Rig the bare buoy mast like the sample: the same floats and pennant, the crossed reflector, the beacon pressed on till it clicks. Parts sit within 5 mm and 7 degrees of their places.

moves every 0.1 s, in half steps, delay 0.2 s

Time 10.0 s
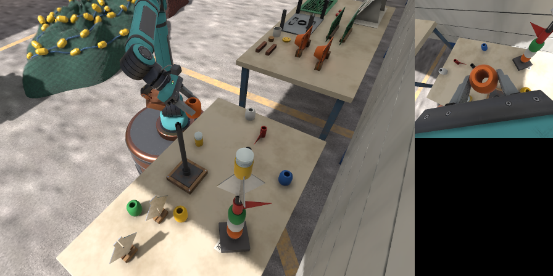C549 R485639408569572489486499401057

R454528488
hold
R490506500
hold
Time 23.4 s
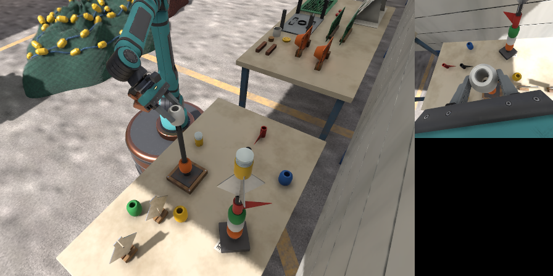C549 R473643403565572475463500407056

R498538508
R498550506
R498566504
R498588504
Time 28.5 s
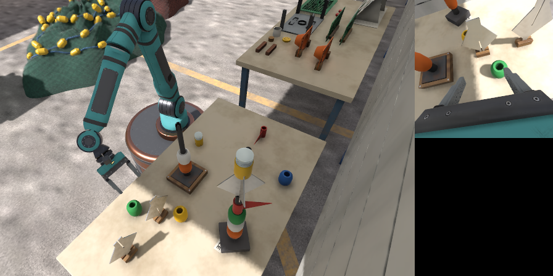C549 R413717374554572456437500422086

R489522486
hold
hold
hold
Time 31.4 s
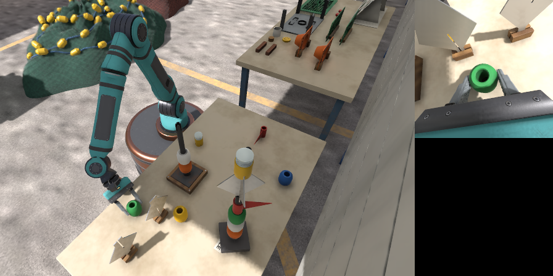C549 R418736361552572454433500425057

R539368531498490500500
R549364538500488500500
R554366544500488500500
R558366546500488500500
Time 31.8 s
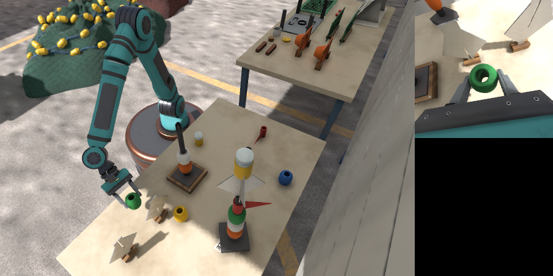C549 R421721364553572455435500424057

R560366548498488500500
R562366550498488500500
R562368552498488500500
R562370552498488500500
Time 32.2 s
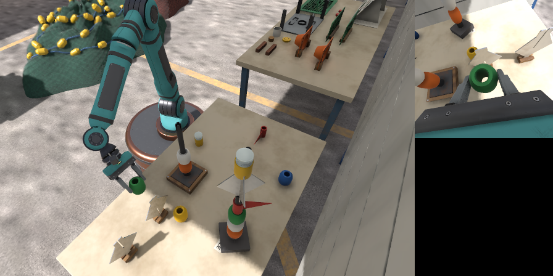C549 R430701370555572458440499420057

R564370554498486498500
R566372555500486498500
R566372555500488498500
R566372557500488500500
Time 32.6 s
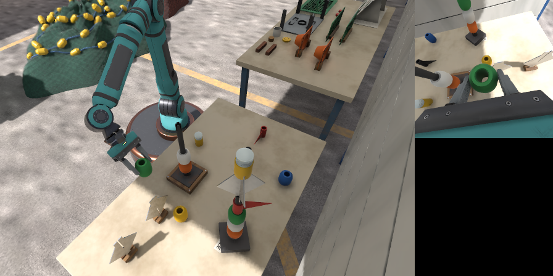C549 R440681377557572461445498416057

R568374557498488500500
R570376559498486500500
R574380563498486498500
R576386567500486498500
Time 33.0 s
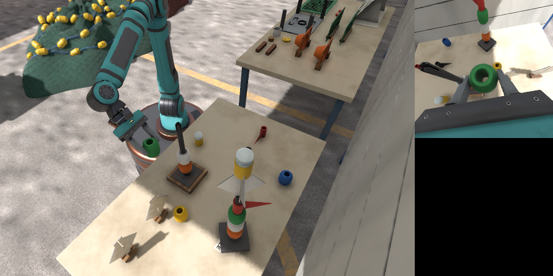C549 R451660387560572465451498413057

R583404573500486498500
R587430575502484498500
R574470567502484498500
R556504550504488498500
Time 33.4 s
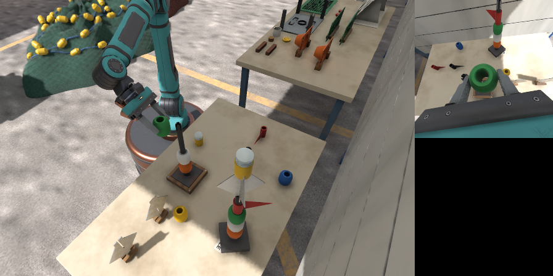C549 R462645395562572469456498410057

R531516531
R515512517502496500500
R504504508
hold
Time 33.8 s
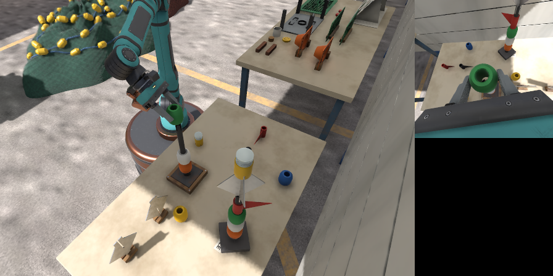C549 R472642403564572474463500407057

hold
hold
hold
R496510504
R496522504
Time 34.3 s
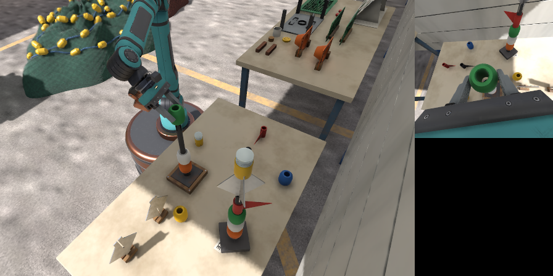C549 R473643404564572475463500407057

R496534504
R496542504
R496558504
R498576504
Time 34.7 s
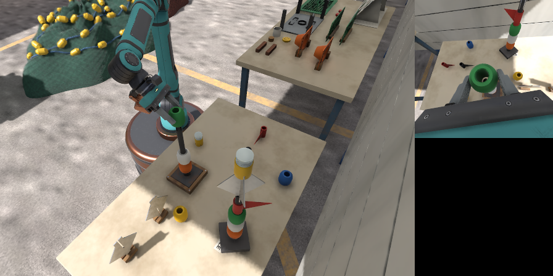C549 R473648404565572475463500407057

R498598504
R498616502
R498628502
R498630504
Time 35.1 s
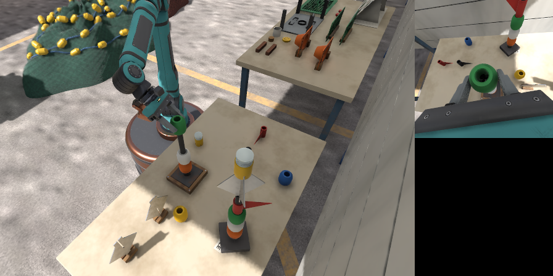C549 R472659404565572475464500407057

R498618504
R498600504
R498578504
R498556504
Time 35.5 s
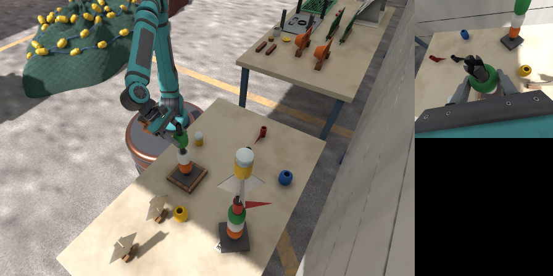C549 R473678404565572475464500407057

R498534504
hold
hold
hold
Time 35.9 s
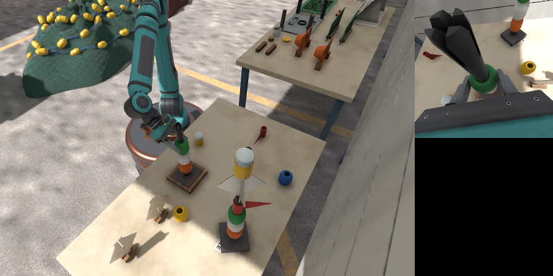C549 R472687404564572475463500407057

hold
R498498502500500500529
hold
hold
hold
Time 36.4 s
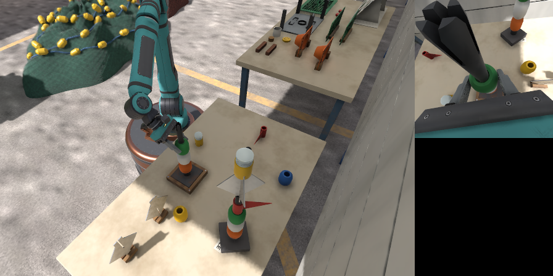C549 R472688404564572475463500407057

hold
hold
R482478507
R465460515
R449442524498498500500
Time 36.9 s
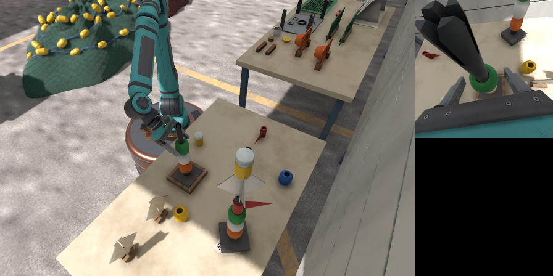C549 R472688404564572475463500407086

R443434532496496504500
R452442550490488512500
R467454569481482519500
R493474588477474525500
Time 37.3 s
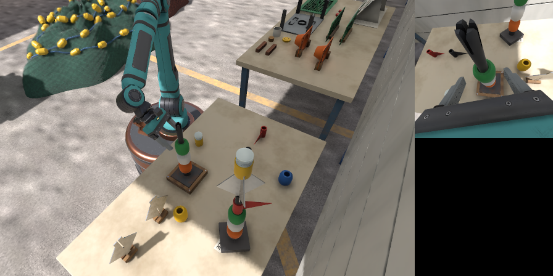C549 R465680408564572475464499407086

R516488597473470529474
R542502596473466531500
R563512590473464529500
R579520583475464529500
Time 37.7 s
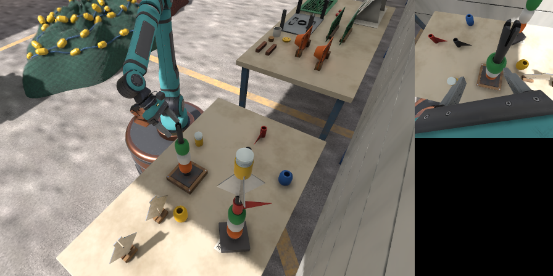C549 R464676420558577474478484404073

R591524576475462527500
R600526568475462527500
R606528564477462525500
R610530558477460525500
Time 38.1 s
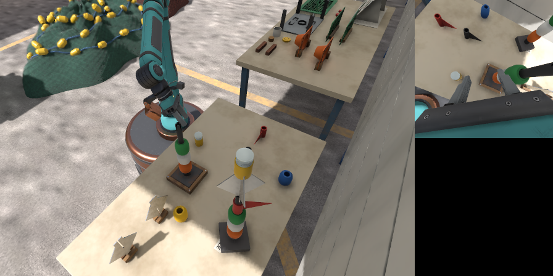C549 R477679432550582473500469405060

R612532556479460525500
R614534554479460525500
R616534552479458525500
R616536552479458525500
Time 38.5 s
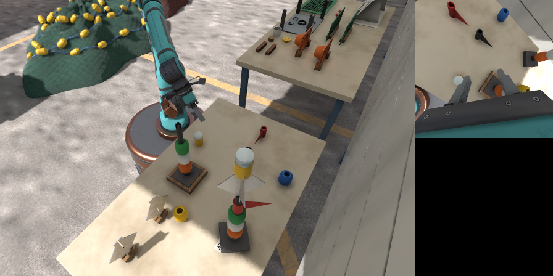C549 R493684441544586473525460412060

R618536551481458525500
R618538551481458525500
R618538551483458525500
R616540548483458527500
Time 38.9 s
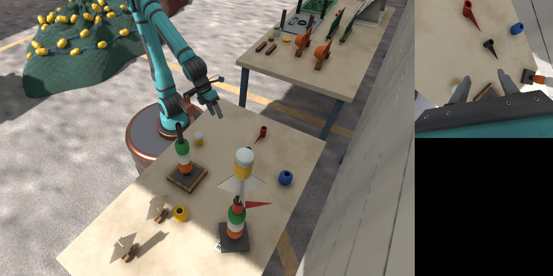C549 R511690449537589472549456424060

R616540548483460527500
R614542546483460529500
R614542546485460529500
R612544546485460531500
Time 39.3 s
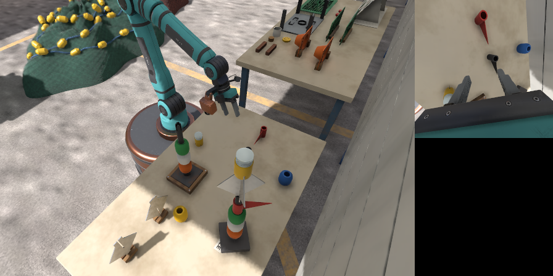C549 R531697457528591471572460444060

R610546546487462532500
R606548546487462532500
R604550542487462534500
R599554540487464534500
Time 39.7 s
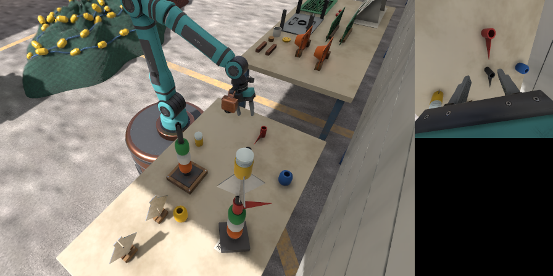C549 R546703463520593469586468460060

R595556536487464536500
R583562531487466536500
R571564525487468534500
R551562516489472530500
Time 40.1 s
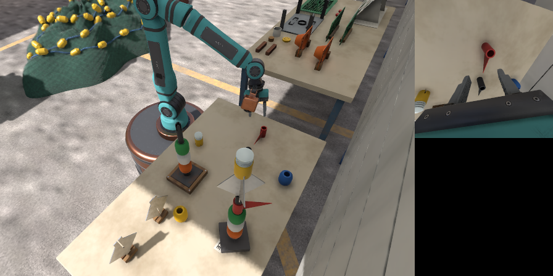C549 R561711469509593465597483480060

R534554507491478524500
R518536503
hold
R502506500
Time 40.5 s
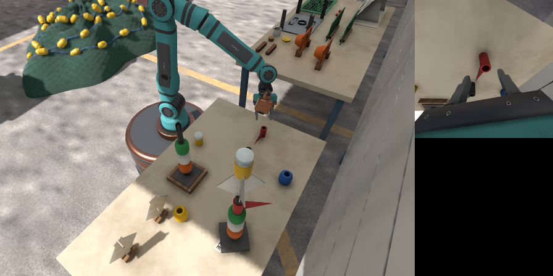C549 R570721471499592460600498495060

hold
hold
hold
hold
hold
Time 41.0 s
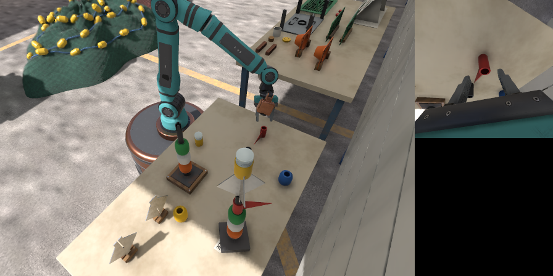C549 R570723471499591460600500496060

hold
R498498500
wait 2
R498520490500498500500
R501542478
R501558472
R499560470
R499554474
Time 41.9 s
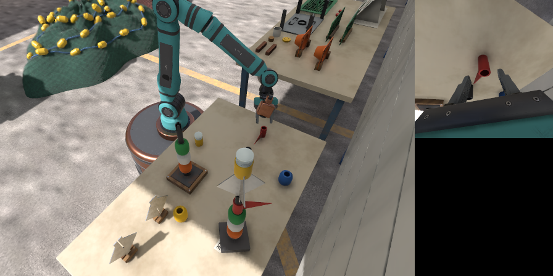C549 R570726469499592460600500497060

R497546480
R499532486
hold
hold
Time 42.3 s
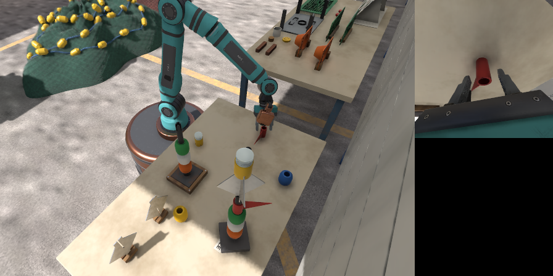C549 R570735465499592460600500497060

hold
hold
R498498500500500500468
hold
hold
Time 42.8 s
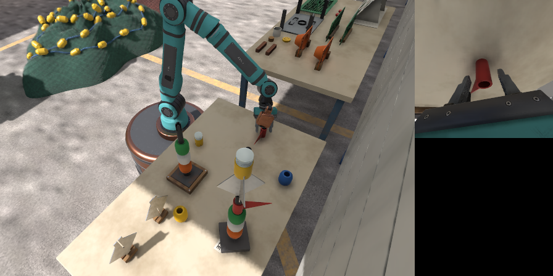C549 R570736464499592460600500497060

hold
hold
R498498502500500500496
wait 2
R500472502
R498446500
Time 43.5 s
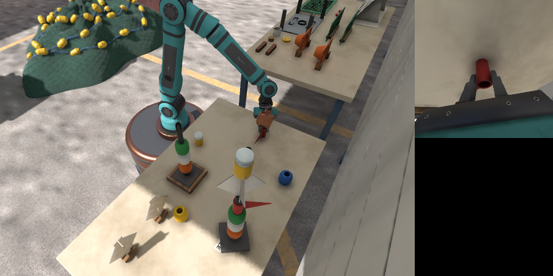C549 R570736464499592460600500497031

R490414494
R477394485
R457384472
R439380462500498498500
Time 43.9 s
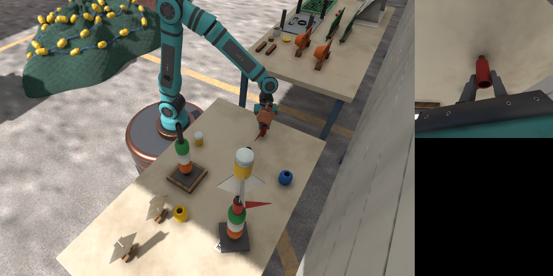C549 R570729464499592460600500497031

R424384451
R412388445
R406392440
R404394438
